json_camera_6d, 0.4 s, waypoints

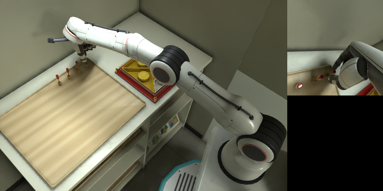R -287 -191 1312, 0 62 79, -8 -78 62, 8, tips 22 45 177, 22 87 178, 9 62 106, -14 57 94, -30 56 85. Base. Camera 1044, 4 -58 -81
{"arm": {"position": [-0.287, -0.191, 1.312], "rotation": [-0.997, 0.063, -0.053, -0.083, -0.783, 0.617], "gripper": 0.008, "thumb": [0.022, 0.045, 0.177], "index": [0.022, 0.087, 0.178], "middle": [0.009, 0.062, 0.106], "ring": [-0.014, 0.057, 0.094], "little": [-0.030, 0.056, 0.085]}, "base": [0.000, 0.000, 0.000]}

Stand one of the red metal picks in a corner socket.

{"arm": {"position": [-0.287, -0.192, 1.312], "rotation": [-0.997, 0.063, -0.053, -0.082, -0.783, 0.617], "gripper": 0.000, "thumb": [0.021, 0.053, 0.177], "index": [0.022, 0.080, 0.178], "middle": [0.009, 0.062, 0.106], "ring": [-0.014, 0.057, 0.094], "little": [-0.030, 0.055, 0.085]}, "base": [0.000, 0.000, 0.000]}
